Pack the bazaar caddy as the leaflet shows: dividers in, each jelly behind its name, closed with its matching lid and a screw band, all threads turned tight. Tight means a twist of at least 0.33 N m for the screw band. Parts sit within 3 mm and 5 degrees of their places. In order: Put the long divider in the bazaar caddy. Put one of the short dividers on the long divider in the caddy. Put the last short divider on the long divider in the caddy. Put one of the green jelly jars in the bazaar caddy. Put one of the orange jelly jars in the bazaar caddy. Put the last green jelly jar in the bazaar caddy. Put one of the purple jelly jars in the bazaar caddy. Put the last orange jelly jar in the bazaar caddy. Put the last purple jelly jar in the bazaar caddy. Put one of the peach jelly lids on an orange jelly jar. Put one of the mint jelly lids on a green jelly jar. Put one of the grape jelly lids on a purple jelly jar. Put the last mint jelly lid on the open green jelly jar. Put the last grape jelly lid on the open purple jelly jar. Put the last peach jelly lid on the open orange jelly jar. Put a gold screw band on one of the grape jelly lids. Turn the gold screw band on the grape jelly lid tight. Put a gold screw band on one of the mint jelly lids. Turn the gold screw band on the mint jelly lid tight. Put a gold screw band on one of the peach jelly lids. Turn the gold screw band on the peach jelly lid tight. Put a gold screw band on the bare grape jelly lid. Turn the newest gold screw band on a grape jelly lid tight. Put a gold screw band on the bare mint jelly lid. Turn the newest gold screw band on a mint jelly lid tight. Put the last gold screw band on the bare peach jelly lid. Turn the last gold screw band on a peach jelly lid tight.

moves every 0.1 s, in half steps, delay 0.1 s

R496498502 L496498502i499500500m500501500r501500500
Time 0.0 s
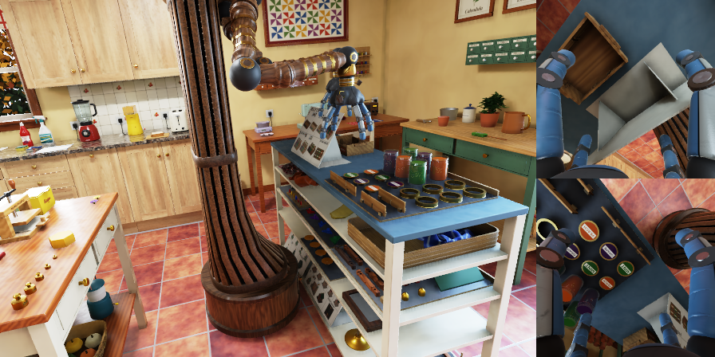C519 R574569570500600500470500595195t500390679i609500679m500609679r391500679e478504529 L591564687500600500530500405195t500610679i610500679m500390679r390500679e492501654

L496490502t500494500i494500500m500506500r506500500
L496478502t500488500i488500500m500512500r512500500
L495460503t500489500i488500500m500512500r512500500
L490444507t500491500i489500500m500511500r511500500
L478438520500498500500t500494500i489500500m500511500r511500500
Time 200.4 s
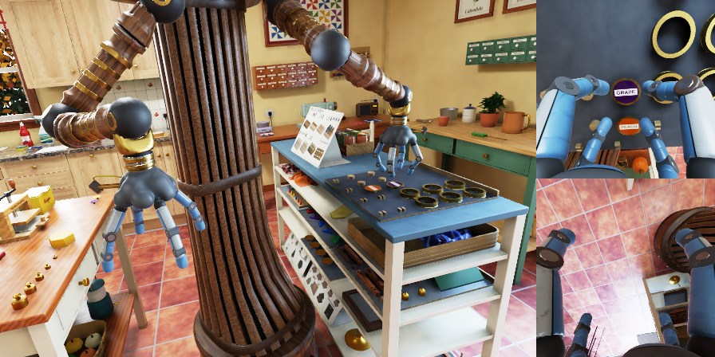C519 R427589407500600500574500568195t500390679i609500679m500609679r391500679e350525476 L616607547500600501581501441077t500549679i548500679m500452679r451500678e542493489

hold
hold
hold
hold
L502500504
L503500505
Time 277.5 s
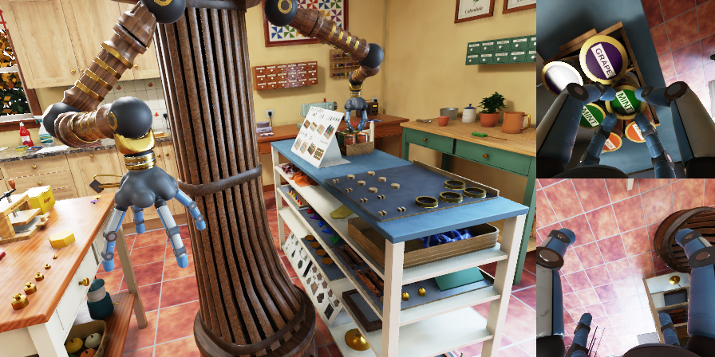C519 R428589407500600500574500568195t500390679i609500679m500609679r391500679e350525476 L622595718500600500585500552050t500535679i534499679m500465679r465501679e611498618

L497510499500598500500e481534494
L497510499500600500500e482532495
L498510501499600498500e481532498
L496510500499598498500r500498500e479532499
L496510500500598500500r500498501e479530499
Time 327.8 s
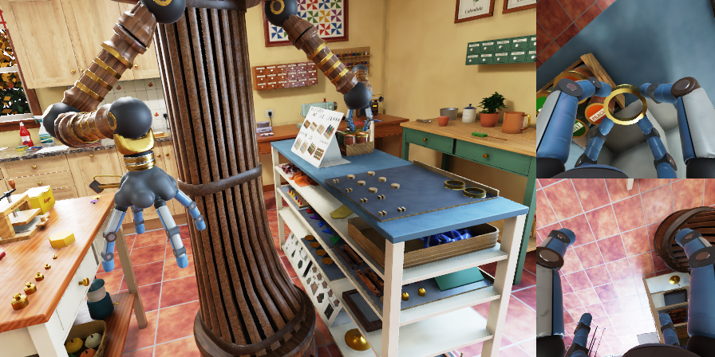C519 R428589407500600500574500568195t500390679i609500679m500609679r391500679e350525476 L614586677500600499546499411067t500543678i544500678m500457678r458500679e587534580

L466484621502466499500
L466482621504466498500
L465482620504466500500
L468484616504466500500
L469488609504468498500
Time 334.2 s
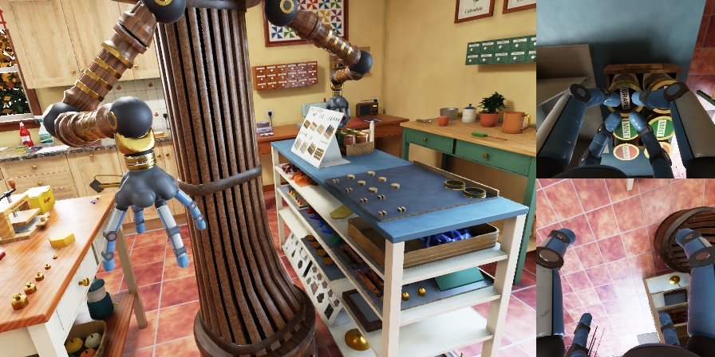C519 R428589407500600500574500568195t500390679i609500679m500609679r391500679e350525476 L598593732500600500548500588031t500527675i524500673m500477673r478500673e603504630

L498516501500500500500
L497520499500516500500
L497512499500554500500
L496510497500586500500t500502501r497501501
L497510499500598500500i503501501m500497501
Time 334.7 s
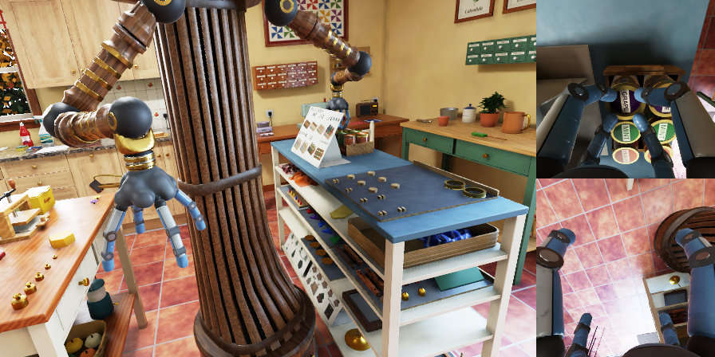C519 R428589407500600500574500568195t500390679i609500679m500609679r391500679e351525476 L598595732500600500560500580046t500533678i533500678m500467678r467500678e601506630

L497512499498600501500t500502501e480530496
L497512499498600501500t500503501i504500501r496500501e481526498
L497512499498600501500m501497502r496500502
L497512499500600500500i504500502m501496502
L497512499500600500500i504500502r496500502
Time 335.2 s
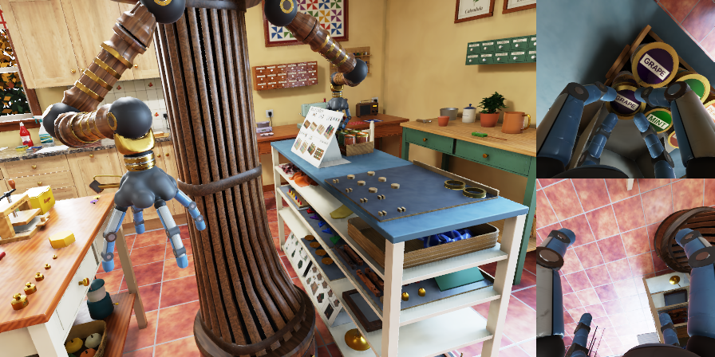C519 R428589407500600500574500568195t500390679i609500679m500609679r391500679e351525476 L598595732500600500600500499047t500533678i534500678m500467678r467500678e596514629

L496512500498600501500m501496502r495500502
L496512500498600501500t500499500
L496512500500600500500i504501502m501496502r494499502e475526499
L496512500499600498500m501496502
L497512499497598499500m501495502
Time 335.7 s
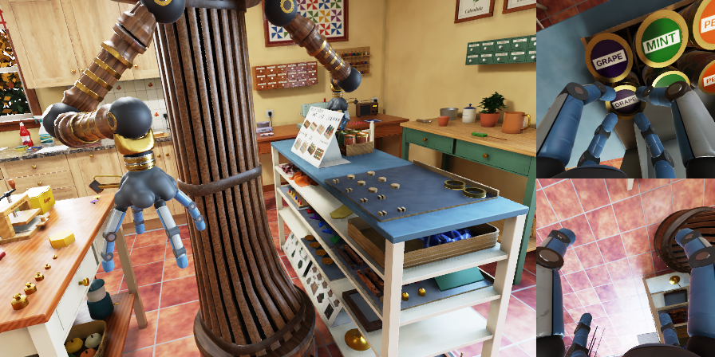C519 R427589407500600500574500568195t500390679i609500679m500609679r391500679e350525476 L598595732500600501558501418049t500535679i534499678m500466679r467501678e590522628

L497512499498598501500i504501502r494499503
L496512502498600501500
L496512502498600501500r494499503
L496512502498600501500
L497512499498600501500i505501502
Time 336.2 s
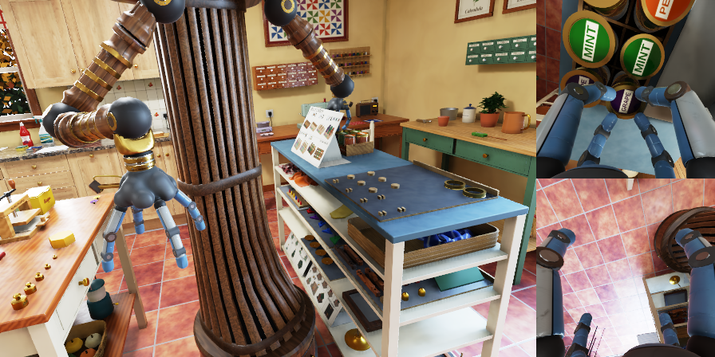C519 R427589407500600500574500568195t500390679i609500679m500609679r391500679e351525476 L598595732500600501468501405050t500535679i534500679m500465679r466501679e581529629

L496512500498600501500r494498502e474518506
L496512500498600501500i505502502
L498512501498600501500
L498508501498584501500
L497496499500544500500
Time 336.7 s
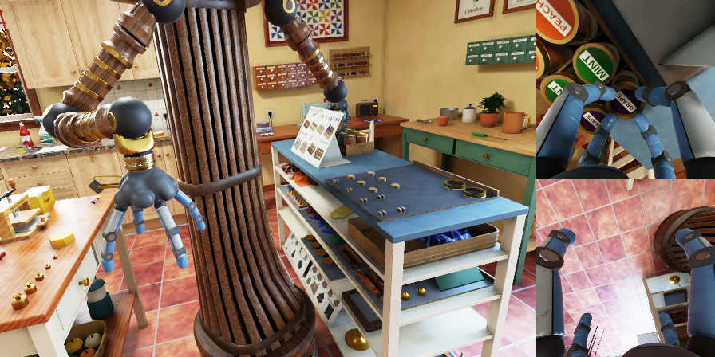C519 R427589407500600500574500568195t500390679i609500679m500609679r391500679e351525476 L598595732500600501404500471050t500535679i535500679m501465679r465500679e574533631

L498488501500498500500
L500488500500446500500i500501500m499500500r501500500
L500494500499410498500i497499499m499503499r504501499
L499498498500400500500r504501498
L497498499498400501500i497499499m500503499e535476494
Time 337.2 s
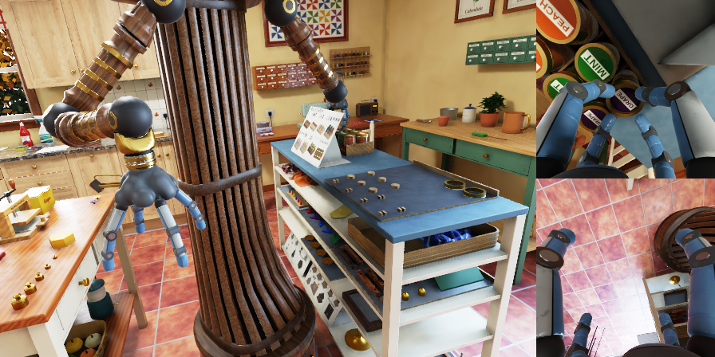C519 R428589407500600500574500568195t500390679i609500679m500609679r391500679e350525476 L598594732500600500412501453053t500535679i538501680m500463680r462499680e575533631

L498498501500398500500i498499499r502500499
L498498501500398500500
L497498499500398500500
L497498499500400500500
L498498501500400500500
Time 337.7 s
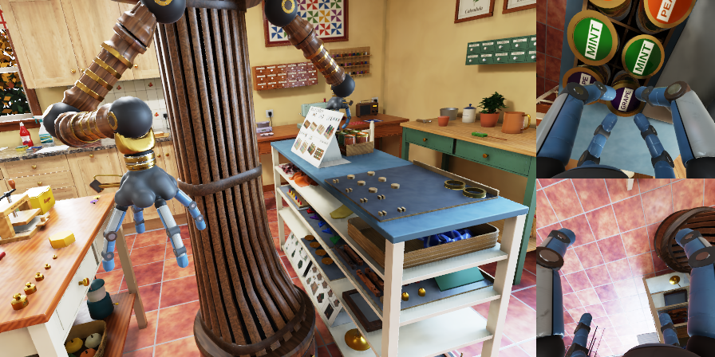C519 R428589407500600500574500568195t500390679i609500679m500609679r391500679e350525476 L598594732501600500491500400050t500535679i535500679m500465679r465500679e584527629

L498498501500398500500e534470497
L500498500499398503500
L499498498499400503500
L497498499500430500500
L497498499502472499500
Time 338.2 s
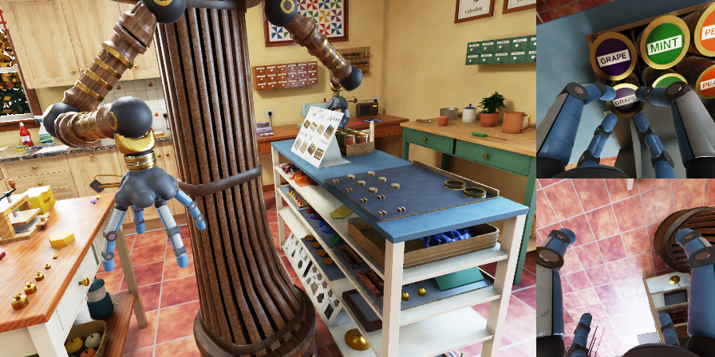C519 R428589407500600500574500568195t500390679i609500679m500609679r391500679e350525476 L598593732500600500577500437050t500535679i535500679m500465679r465500679e592519629

hold
hold
L496512502
L496524502500508500500
L497518499500544500500
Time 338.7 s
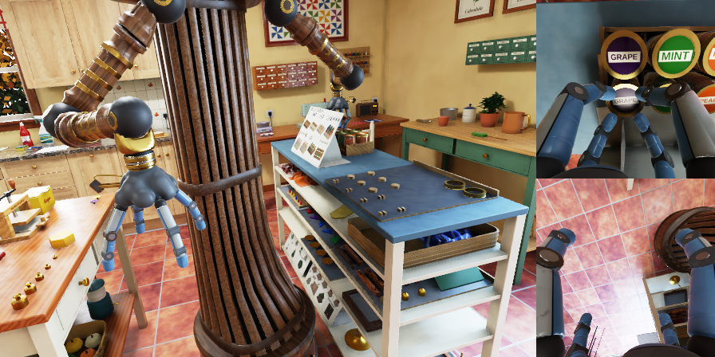C519 R428589407500600500574500568195t500390679i609500679m500609679r391500679e350525476 L598594732500600500585500447050t500535679i535500679m500465679r465500679e593519628

L497512499500582500500
L497512499498600501500e474526502
L498512501498604501500m500499500r499499501
L498512501497604499500
L497512499497604499500i500501501m501499500
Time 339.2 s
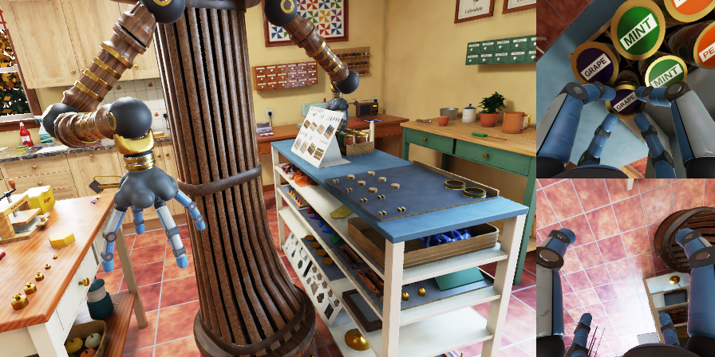C519 R427589407500600500574500568195t500390679i609500679m500609679r391500679e350525476 L598595732500600501529501404049t500535679i535499678m499466679r466501678e587524628

L497512499498604501500
L497512499500604500500i500502501r499499501
L497512499500604500500m501499501e471520505
L497512499498604501500
L497512499498602501500r499499501
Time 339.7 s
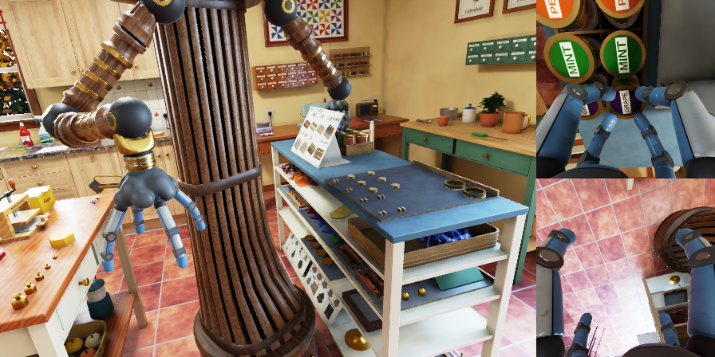C519 R427589407500600500574500568195t500390679i609500679m500609679r391500679e350525476 L598596732500600501436501423050t500535679i534499678m500465679r466500679e579531630

L496512500498602501500i501502501m499500500
L496506500500584500500
L497494499500544500500
L498486501500492500500i501503501
L498488501500440500500i501500500
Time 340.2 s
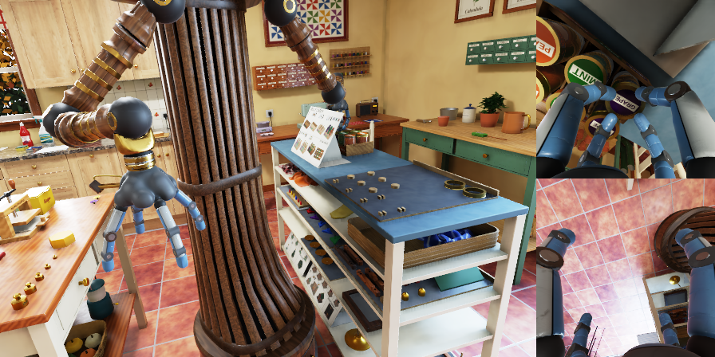C519 R428589407500600500574500568195t500390679i609500679m500609679r391500679e351525476 L598595732500600500401500490050t500535679i535501679m500465679r465500679e572534632

L500494500500410500500i500499500r500501500
L500498500500400500500r500501499e537478493
L497498499500398500500
L499498498500398500500m501500500
L497498499500398500500
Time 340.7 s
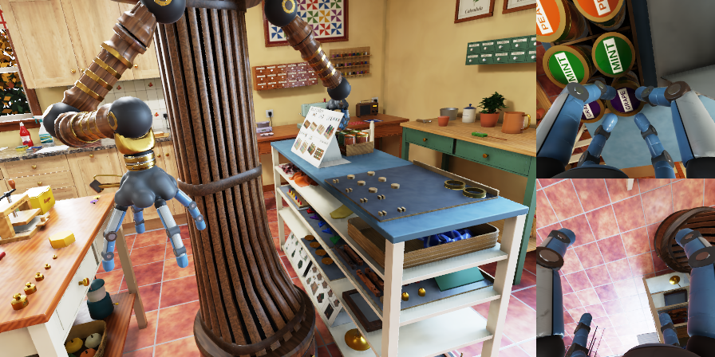C519 R428589407500600500574500568195t500390679i609500679m500609679r391500679e350525476 L598594732500600500438500422050t500535679i535500679m499465679r465500679e579530630

L498498501500398500500i500500499
L498498501498398501500
L498498501498400501500
L498498501500400500500e533472495
L499498498501398502500
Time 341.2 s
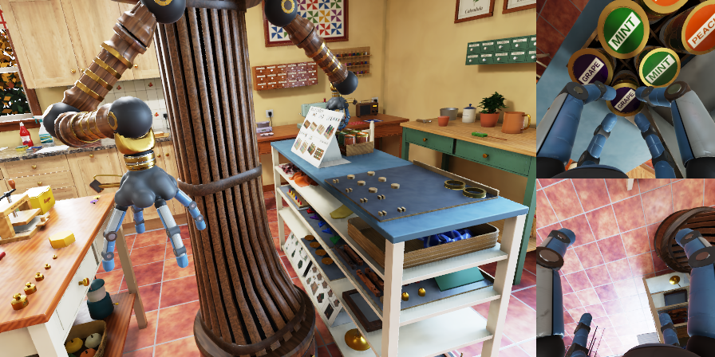C519 R428589407500600500574500568195t500390679i609500679m500609679r391500679e350525476 L598594732500600500531499405050t500535679i535500678m500465679r465500679e587524629

L499498498501402502500
L497508499500434500500
L496520500500478500500
L496518500500526500500
L498512501500566500500
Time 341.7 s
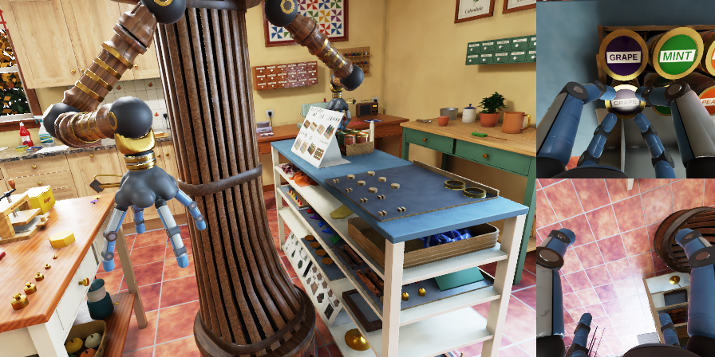C519 R428589407500600500574500568195t500390679i609500679m500609679r391500679e350525476 L598596732500600500584500446049t500535679i535501678m500466678r465501678e592519629

L498512501500584500500m500499501r500499501e478522500
L500512500500588500500i500499501
L500512500499588498500r500498501
L498512501497590499500i499500501
L498512501498590501500
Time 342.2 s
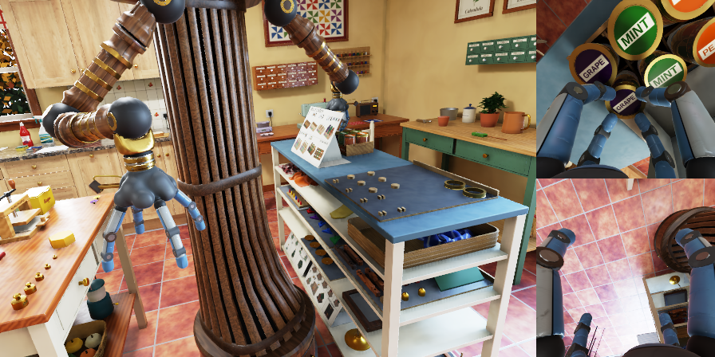C519 R427590407500600500574500568195t500390679i609500679m500609679r391500679e350525476 L598596732500600501528501404050t500535679i535500678m500466679r465501678e587524629

L497512499500586500500r500498501
L497504499499558498500i500500501
L498496501r501498501
L498494501
L498494501500502500500r500499500
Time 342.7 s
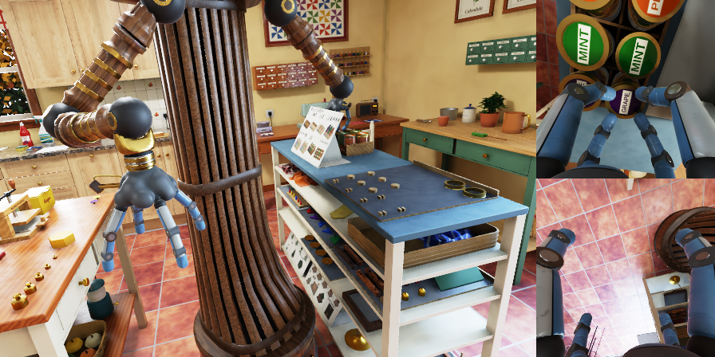C519 R428589407500600500574500568195t500390679i609500679m500609679r391500679e350525476 L598596732500600500470500405050t500535679i535500679m500465679r465499679e581529629

Lr500501499
L497498499
Lt500501500i501500500r499501500
Lt500506500i507500500m500494500r493501500
L499498498t500510500i510500500m500490500r490500500
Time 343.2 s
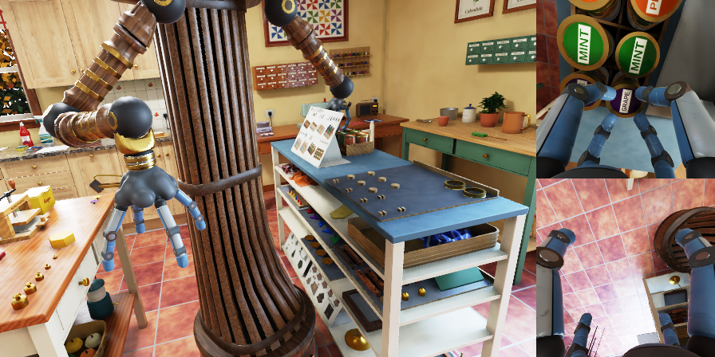C519 R428589407500600500574500568195t500390679i609500679m500609679r391500679e350525476 L598595732500600500469500405050t500535679i535500679m500465679r465500679e581529629

hold
Lr495500500
hold
hold
L498502501
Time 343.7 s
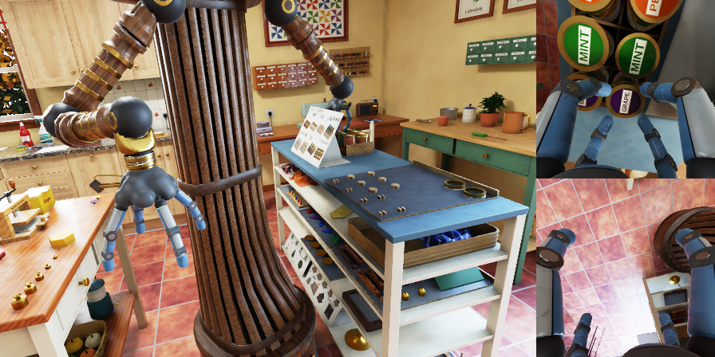C519 R428589407500600500574500568195t500390679i609500679m500609679r391500679e350525476 L598595732500600500469500405070t500545679i544500680m500455679r456500679e581529629

L498504501
L497506499
L497510499
hold
hold
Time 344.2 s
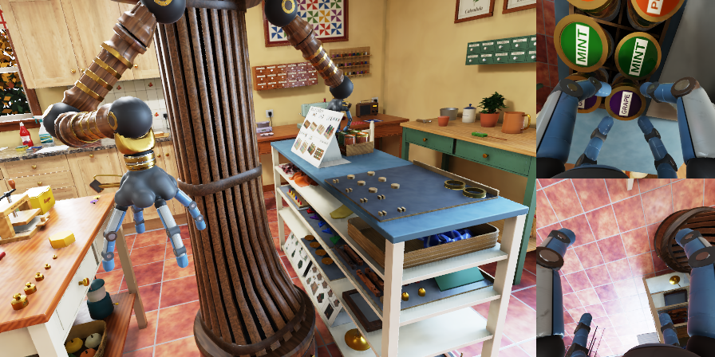C519 R428589407500600500574500568195t500390679i609500679m500609679r391500679e350525476 L598597732500600500469500405070t500545679i544500680m500455679r456500679e581529629

hold
Lt500495500i494500500m500505500r505500500
Lt500494500m500506500
Lt500494500i494500500m500506500r505500500
Lt500498499i495500498m500504499r504500499
Lt500496498i491500496m500508497r507500497
Lt500494498i489500496m500510496r509500497
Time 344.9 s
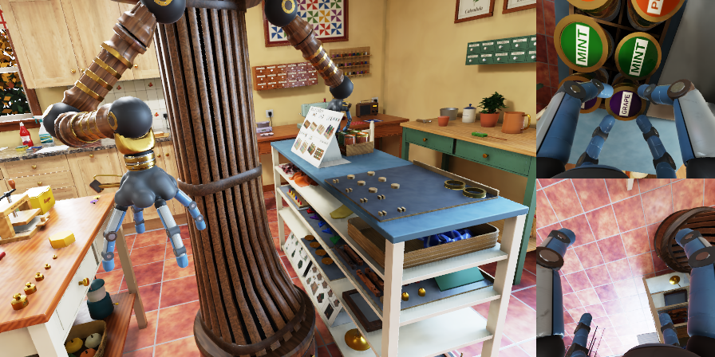C519 R428589407500600500574500568195t500390679i609500679m500609679r391500679e350525476 L598597732500600500469500405061t500540679i540500680m500459680r460500679e581529629

L497502499
hold
L497506499498502501500r508500498
L497514499498504501500t500498499i490500497m500508497r509500497
L496524497500514500500t500497499i489500497m500509497r510499497
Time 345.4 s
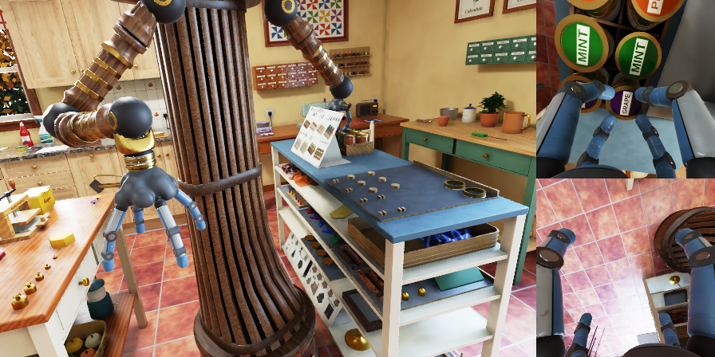C519 R428589407500600500574500568195t500390679i609500679m500609679r391500679e350525476 L598597732500600500468500405052t500534677i537500678m500463678r462501678e581529629

L496532497500532500500t500496498i488500496m501510496r511499496e488510499
L496536497498546501500m501511496r512499496
L498538501498550501500
L500538500498544501500t500495498i486501495m502513495r514499495
L500536500498528501500t500493497i484501494m502515494r517498494
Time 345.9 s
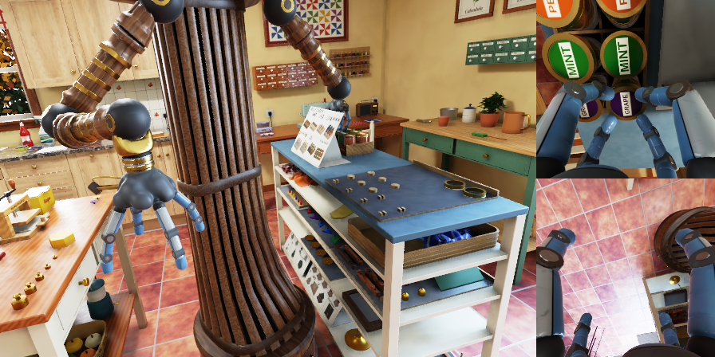C519 R427590406500600501574500568195t500390679i609500679m500609679r391500679e351525476 L598597732500600501441501420052t500534677i536499678m498463678r461502678e579530630

L498536501t500492497i483501494m503516494r519497494
L496536500497498499500t500491497i482502493m504517493r520497493
L493532499497490499500t500490497i481501493m504518493r521497493
L493524499497492499500t500489496i480501492m503519492r522498492
L496518500498496501500t500490496
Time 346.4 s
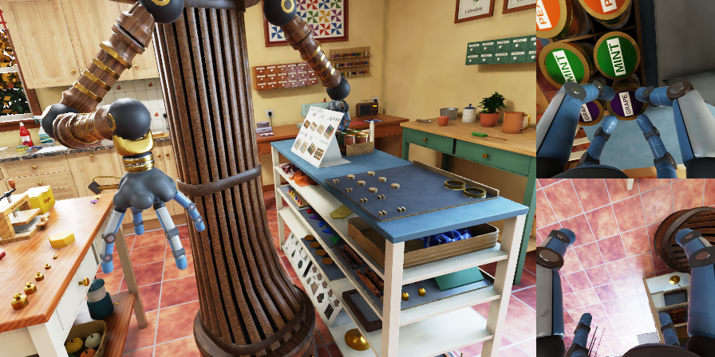C519 R427590406500600500574500568195t500390679i609500679m500609679r391500679e351525476 L598597732500600501435501424052t500534677i537499678m498463678r461502678e578531630

L497518499t500492497i481501493m501518493r519499493
Lt500493497i483501494m501516494r517499494
Lt500494497i484501494m501514494r516499494
Lt500494498i486500495m501513495r515499495
L496516500498500501500t500495498i487501495m501512495r513499495
L496514500t500501500i494501498m501505498r506499498
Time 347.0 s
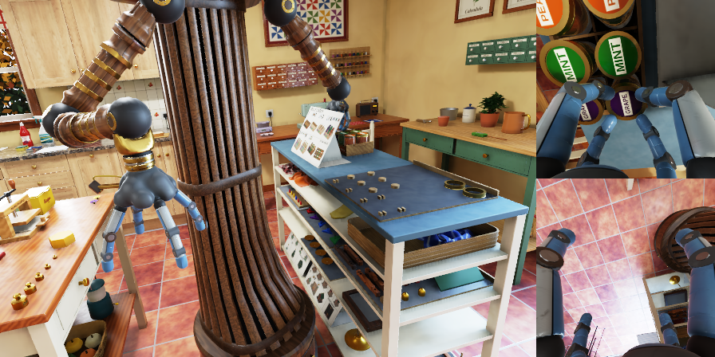C519 R427589407500600500574500568195t500390679i609500679m500609679r391500679e351525476 L598597732500600501437501423051t500534677i537499678m499463678r461501678e578531630

L497510499t500509501i505501500m501495500r497499500
L497506499t500512502i510500501m501490501r492499501
L497500499t500513502i511500501m501489501r491499501
L497490499t500506501m501488502r490499502
L498482501i503500500m501490502r497499500
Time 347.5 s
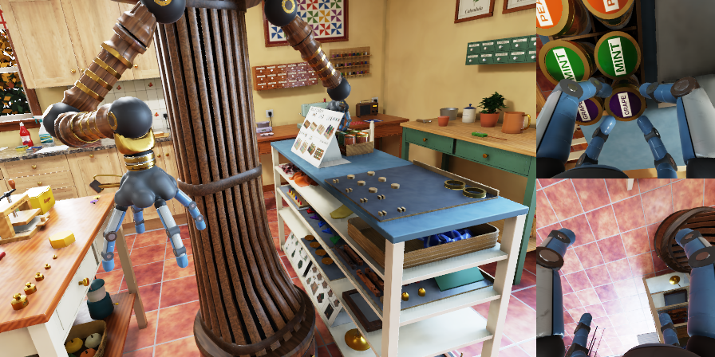C519 R428589407500600500574500568195t500390679i609500679m500609679r391500679e350525476 L598597732500600500437500423067t500546679i544500679m499459677r456500678e578531630

L498476501t500499500m501497501
L497476499i499500500m500501500r501500500
L497486499m500503500
hold
hold
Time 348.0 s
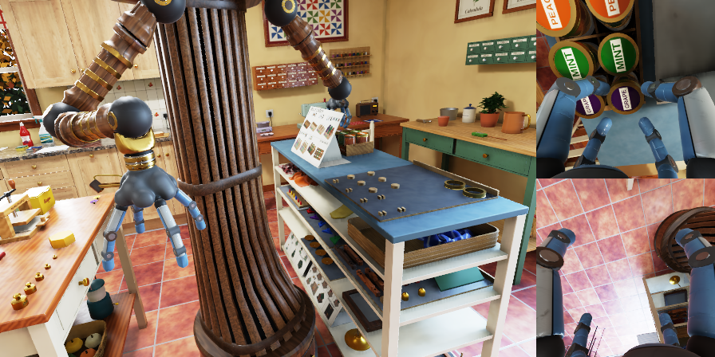C519 R428589407500600500574500568195t500390679i609500679m500609679r391500679e350525476 L598592732500600500437500423075t500547679i547500679m500452679r453500679e579530630

L500490496t500502500i502500500m500499500r499500500
L503480487i503500500m500498500r498500500
L512474465t500502500
L519476439500498500500
L530488412e504528427
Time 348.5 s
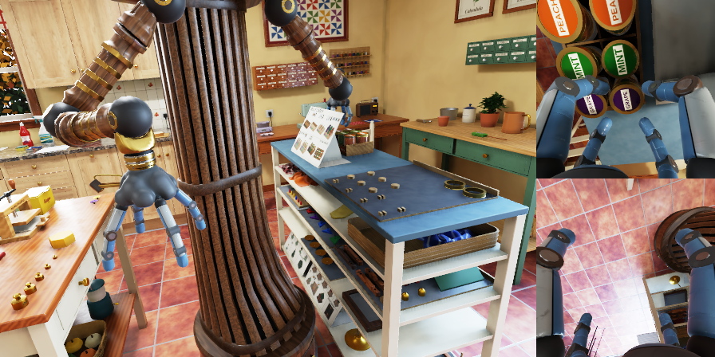C519 R428589407500600500574500568195t500390679i609500679m500609679r391500679e351525476 L599588728500600500437500423077t500549679i549500679m500452679r451500679e580531627

L538500392500498500500e497532412
L543506383498498501500e487534410
L541508384498498501500e480534414
L541510384497496499500
L541510384
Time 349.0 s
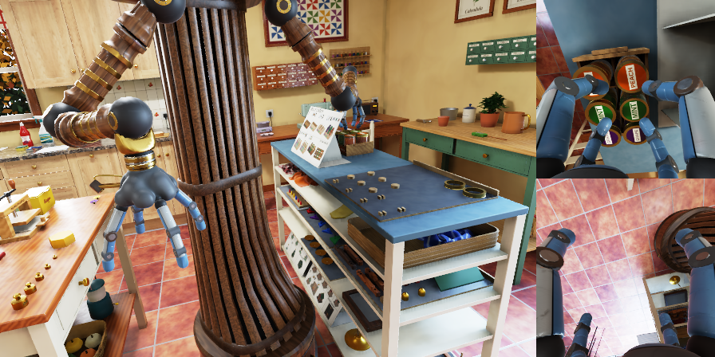C519 R428589407500600500574500568195t500390679i609500679m500609679r391500679e351525476 L610588699500600502438501421078t500549679i550500679m500451679r451500679e577541603

L541510384
L543510383496498502500
L543510383
L544510385497498499500e472512438
L542510386497496499500
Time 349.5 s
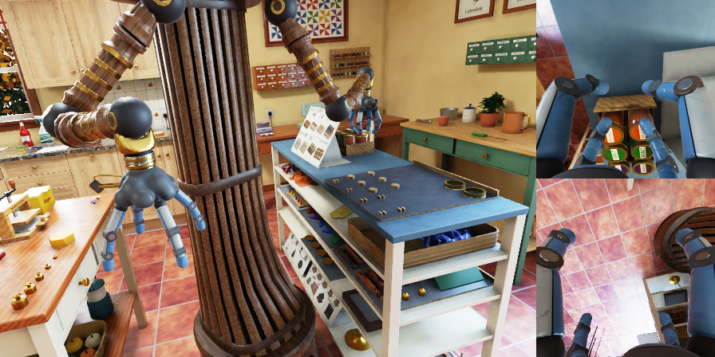C519 R428589407500600500574500568195t500390679i609500679m500609679r391500679e350525476 L622590667500600501440501420078t500549679i550500679m500451679r451500679e567548583

L543508383
L543510383
L543510383496498502500
L543510383
L544510385497498499500e489492450
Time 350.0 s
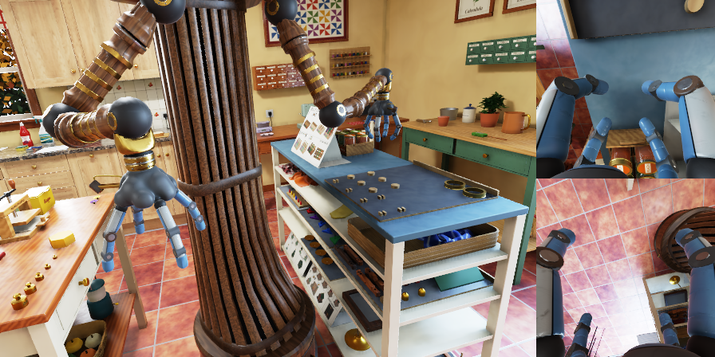C519 R427589407500600500574500568195t500390679i609500679m500609679r391500679e350525476 L634593635500600501442501418078t500549679i550500679m500451679r451500679e558550568

L544508385497496499500
L544508385
L542508386
L542508386499498498500
L542508386
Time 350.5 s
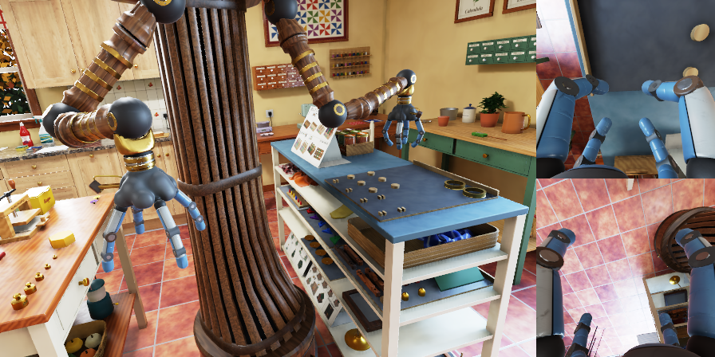C519 R428589407500600500574500568195t500390679i609500679m500609679r391500679e350525476 L646595602500600500444500417078t500549679i550500679m500451679r451500679e556547555

L544508385498498501500
L543508388498498501500e518470446
L543508388
L544508385499498498500
L543508388
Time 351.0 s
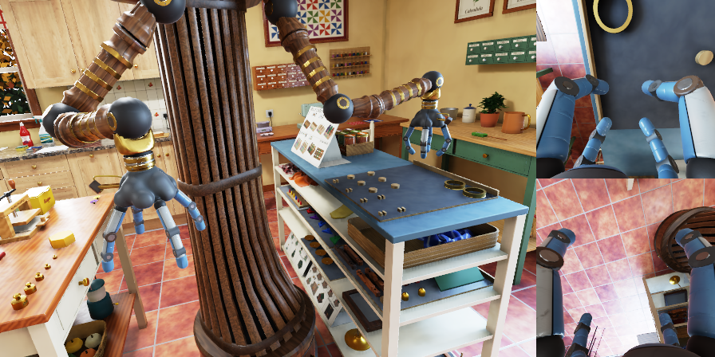C519 R427590407500600500574500568195t500390679i609500679m500609679r391500679e350525476 L658598569499600500446500416078t500549679i550500679m500451679r451500679e559541542

L540510391499498498500
L537512399499498498500
L528520421
L520528450
L511528477
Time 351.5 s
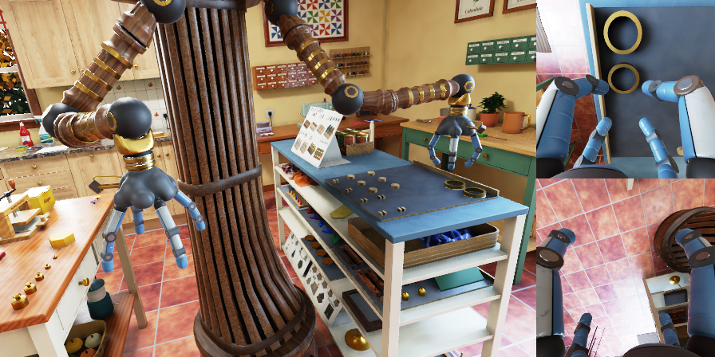C519 R427590407500600500574500568195t500390679i609500679m500609679r391500679e350525476 L669602540499600501448500415078t500549679i550500679m500451679r451500679e565532533

L504520494
L499510503
hold
hold
hold
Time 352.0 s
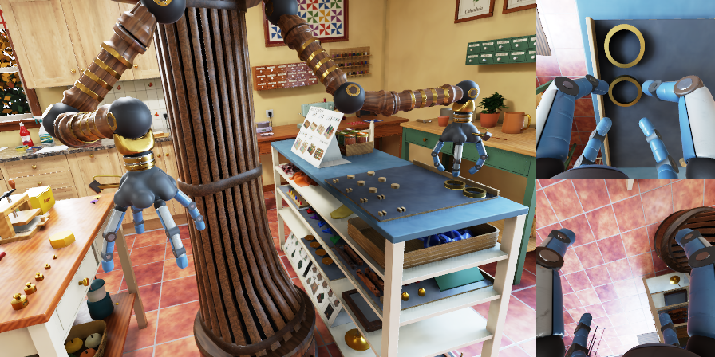C519 R427589407500600500574500568195t500390679i609500679m500609679r391500679e350525477 L670607537500600500448500415078t500549679i550500679m500451679r451500679e566532533

hold
L500500504
L501502506
hold
hold
hold
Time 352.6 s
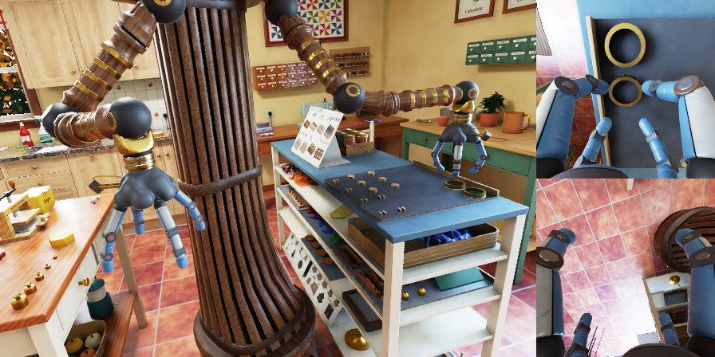C519 R427589407500600500574500568195t500390679i609500679m500609679r391500679e350525477 L670607537500600500448500415078t500549679i550500679m500451679r451500679e566532533

L501514502500498500500
L501530502
L500548504
L500558504e509500509
L499546503
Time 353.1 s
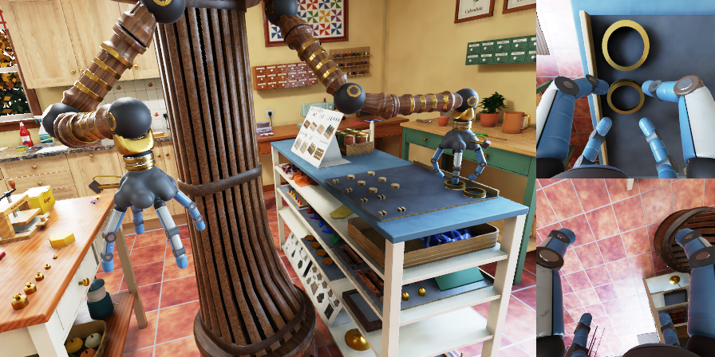C519 R427590407500600500574500568195t500390679i609500679m500609679r391500679e350525477 L670615537500600501448500414078t500549679i550500679m500451679r451500679e567532535

L498526501
hold
L499502503
hold
hold
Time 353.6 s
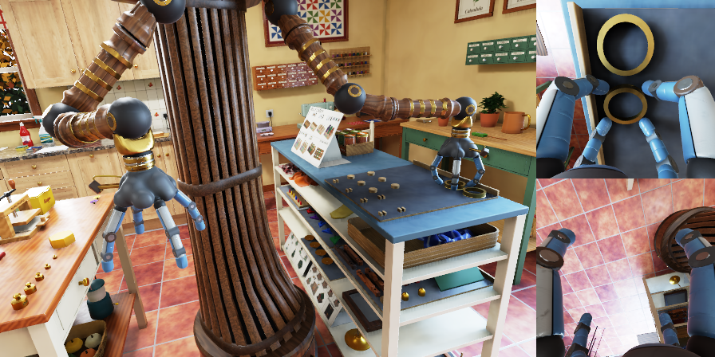C519 R427590407500600500574500568195t500390679i609500679m500609679r391500679e350525477 L670621537500600500448500414078t500549679i549500679m500451679r451500679e568532536

Lt500497500i498500500m500503500r503500500
Lt500494500i496500500m500506500r505500500
Li496500500r505500500
Lt500495500i496500500m500506500r505500500
Lt500499500i496500501m500501500r504500500
Lt500498499i499500500m500503499r502500499
Lt500494498i495500498m500508497r506500498
